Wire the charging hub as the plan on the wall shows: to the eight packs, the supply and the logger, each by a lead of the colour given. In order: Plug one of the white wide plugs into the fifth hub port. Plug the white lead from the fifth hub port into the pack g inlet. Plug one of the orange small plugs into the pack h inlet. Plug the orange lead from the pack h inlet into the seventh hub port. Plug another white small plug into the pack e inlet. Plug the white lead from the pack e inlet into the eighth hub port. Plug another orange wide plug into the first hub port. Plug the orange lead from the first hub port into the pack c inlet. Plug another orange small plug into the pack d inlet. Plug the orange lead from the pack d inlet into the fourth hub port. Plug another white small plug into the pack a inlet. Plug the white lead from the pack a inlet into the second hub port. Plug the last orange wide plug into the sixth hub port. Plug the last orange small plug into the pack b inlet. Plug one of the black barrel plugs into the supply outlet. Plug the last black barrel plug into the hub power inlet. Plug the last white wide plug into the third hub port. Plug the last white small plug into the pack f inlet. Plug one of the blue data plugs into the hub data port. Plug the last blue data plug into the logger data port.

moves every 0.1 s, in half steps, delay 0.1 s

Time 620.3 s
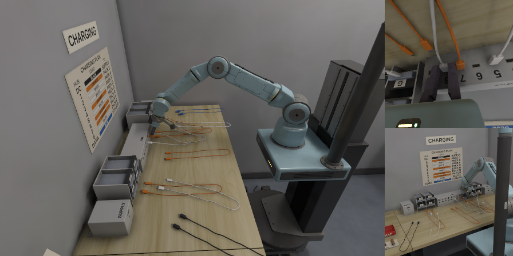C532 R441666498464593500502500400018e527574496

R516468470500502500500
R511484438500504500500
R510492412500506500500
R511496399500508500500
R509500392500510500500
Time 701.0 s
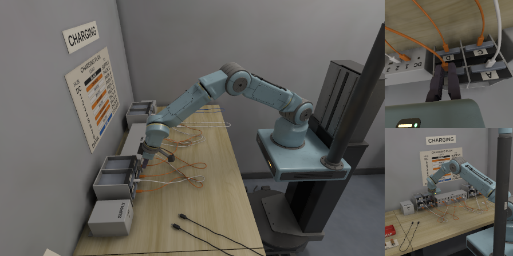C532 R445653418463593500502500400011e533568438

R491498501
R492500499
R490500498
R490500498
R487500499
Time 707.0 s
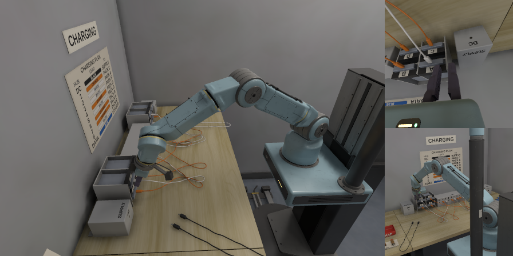C532 R446644386463593499502500400015e536564407

R528502483500510500500
R546502470500516500500
R558504460500520500500
R569506454500524500500
R578506448500528500500
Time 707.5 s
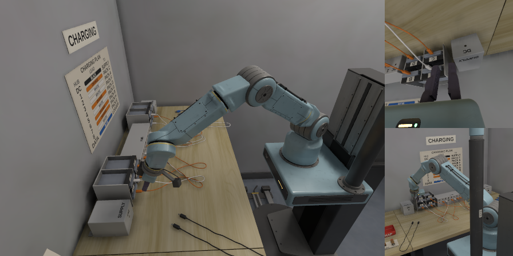C532 R455645379463593503491500400018e543560399

R582506448501528498500
R582506448501528498500
R580506447502528501500
R578510448502528501500
R563524460501524498500
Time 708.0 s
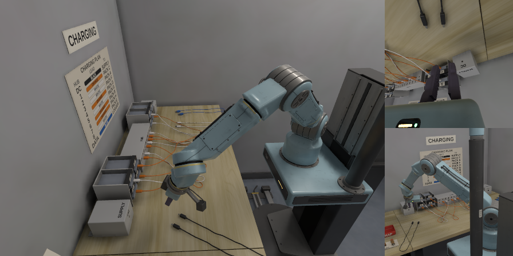C532 R477646365465593514465500406018e560556382

R543544471501520498500
R515556489500512500500
R495558502
R483562511
R481560510
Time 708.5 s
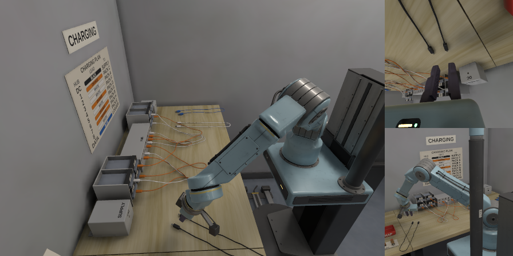C532 R485659360468593519451501413018e562564372

R484550509
R486536508
R492518503500500500500
R497506501
hold
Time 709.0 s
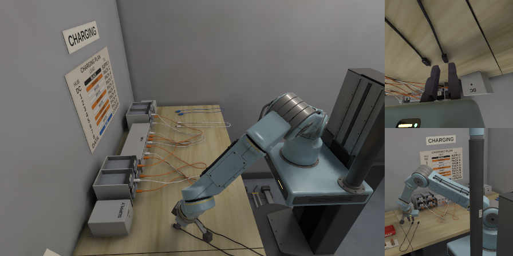C532 R482669362468593519451501413018e558570371

hold
hold
R494512504
R488526508
R488532508
R492528505
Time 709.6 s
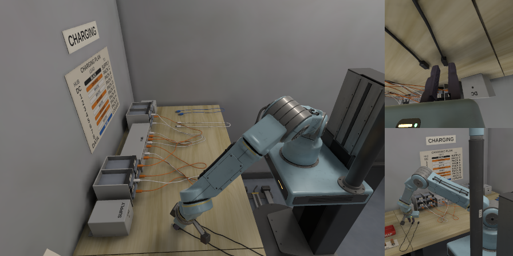C532 R480673363468593519451501413018e556572371

R496516505
hold
R501500503
R502502501500500500482
hold
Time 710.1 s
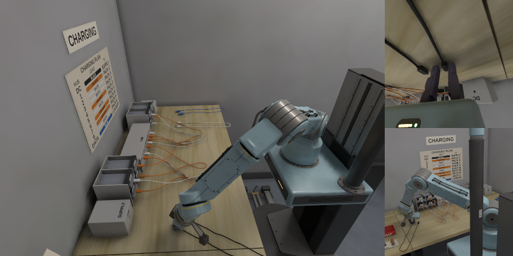C532 R479676364468593519451501413017e554575371

R500500500
hold
hold
hold
hold
